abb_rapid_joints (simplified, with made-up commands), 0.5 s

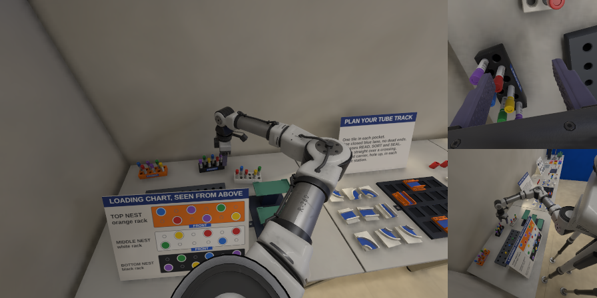R joints 41 98 -97 94 98 -82 -49, 779 57 925, -1 2 -100, -98 -18 1, 65. Torso joints 666. Base. Camera 253 8 1464, 74 7 -67, 9 -100 0
MoveAbsJ [40.8,97.8,-97.0,93.6,98.5,-82.1,-48.6], v10, fine, tool0;
g_MoveTo 65.5;
Set_torso [665.9];
Set_base [0.0,0.0,0.0];

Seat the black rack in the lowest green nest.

MoveAbsJ [28.4,95.7,-98.4,81.6,97.7,-81.9,-54.3], v200, fine, tool0;
g_MoveTo 66.0;
Set_base [-0.2,-0.2,0.0];
